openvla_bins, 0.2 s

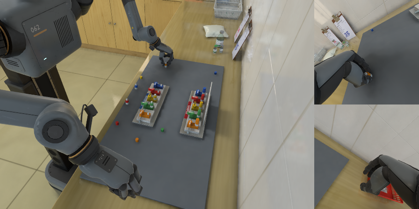R -83 194 527, 1 72 69, 93 25 -28, 28, tips 17 24 123, 25 68 125, 6 69 124, -13 40 67. L 53 -248 1304, 0 73 69, -97 15 -17, 10, tips 17 -33 124, 25 -59 125, 6 -59 125, -13 -40 67. Base. Camera 755, 0 -72 -69

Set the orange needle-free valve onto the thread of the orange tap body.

128 128 128 128 128 128 74 128 128 128 128 128 128 128 128 128 128 128 128 128 128 127 128 128 128 0 128 130 128 129 128 128 128 127 128 128 128 128 128 128 128
